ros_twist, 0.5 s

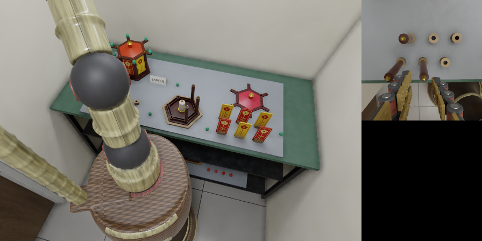R 511 123 195, -1 0 -100, -39 -92 1, 33. Base. Camera -259 -82 1039, 52 -11 -84, -19 -98 2

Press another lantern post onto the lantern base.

twist: {linear: {x: -0.003, y: -0.007, z: -0.061}, angular: {x: 0.00, y: 0.00, z: 0.00}}
gripper: {position: 0.033}
cmd_vel: {linear: {x: 0.000, y: 0.000}, angular: {z: 0.000}}
